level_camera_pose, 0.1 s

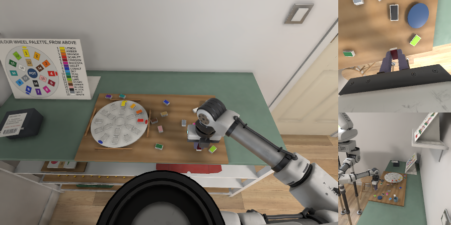R 119 594 282, -1 100 1, 100 1 -3, 18. Base. Head -7 53. Camera 668, 0 80 60, 100 0 0
R530648320499600501600501497018 B500500500 E500500

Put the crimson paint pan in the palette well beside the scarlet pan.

R518646325499600501599501514000
